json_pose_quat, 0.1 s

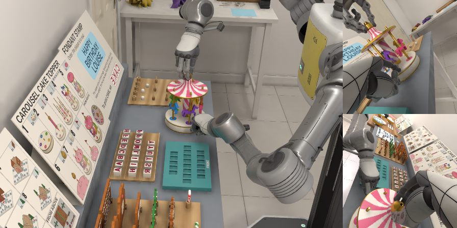R 526 -70 1107, 0 0 -100, 45 89 0, 20, tips 15 31 134, 25 68 135, 6 67 135, -11 47 60. L 471 52 917, 18 -31 -93, -47 81 -36, 0, tips 27 -85 102, 31 -118 131, 5 -44 70, -10 -41 63. Base. Camera 559 1314 1768, 1 -86 -51, -100 -3 3
{"right": {"position": [0.526, -0.070, 1.107], "rotation": [0.000, 0.233, 0.973, -0.001], "gripper": 0.020, "thumb": [0.015, 0.031, 0.134], "index": [0.025, 0.068, 0.135], "middle": [0.006, 0.067, 0.135], "ring": [-0.011, 0.047, 0.060]}, "left": {"position": [0.471, 0.052, 0.917], "rotation": [0.045, -0.255, 0.949, -0.177], "gripper": 0.000, "thumb": [0.027, -0.085, 0.102], "index": [0.031, -0.118, 0.131], "middle": [0.005, -0.044, 0.070], "ring": [-0.010, -0.041, 0.063]}, "base": [0.000, 0.000, 0.000]}

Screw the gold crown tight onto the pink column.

{"right": {"position": [0.525, -0.070, 1.107], "rotation": [0.001, 0.231, 0.973, -0.002], "gripper": 0.023, "thumb": [0.015, 0.029, 0.135], "index": [0.025, 0.069, 0.135], "middle": [0.006, 0.068, 0.135]}, "left": {"position": [0.472, 0.053, 0.913], "rotation": [0.045, -0.256, 0.951, -0.166], "index": [0.030, -0.112, 0.133], "middle": [0.005, -0.043, 0.070]}}
